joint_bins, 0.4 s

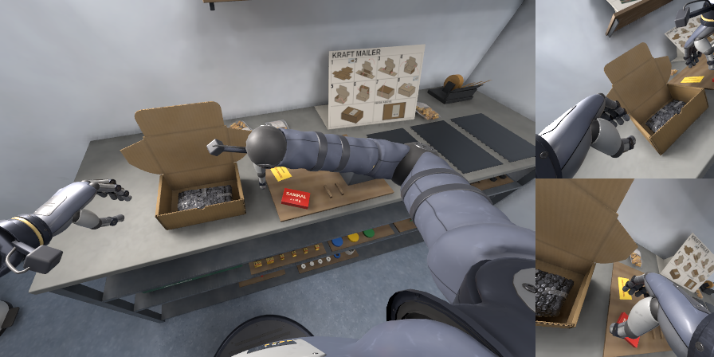R joints 66 33 -71 120 36 -108 91, 500 -116 952, 0 0 -100, 94 -34 0, 66, tips 15 9 125, 21 89 126, 4 91 125, -13 94 121, -28 95 107. L joints 45 89 -59 139 33 -28 63, 450 223 1002, 33 -30 -89, -85 31 -42, 29, tips 15 -24 124, 21 -68 126, 4 -69 125, -12 -70 122, -28 -72 109. Torso joints 690. Base. Head -16 50. Camera 124 -21 1397, 62 -17 -77, -27 -96 0

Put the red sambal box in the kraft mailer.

114 171 135 151 128 129 143 204 128 127 128 128 128 128 128 128 128 128 128 128 128 128 128 128 129 128 128 129 128 128 77 128 128 128 128 128 128 128 128 128 128 128 128 128 128 128 127 128 128 128 128 128
